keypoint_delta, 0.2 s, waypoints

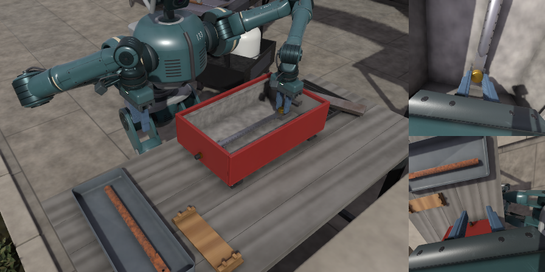R -184 575 784, 1 100 0, -61 1 79, 42. L 270 717 1056, 0 100 0, -62 0 79, 25. Base. Camera 799, -1 62 78, 100 2 0

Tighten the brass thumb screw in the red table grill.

R500500500 L500500500523500484478500516 B500500500
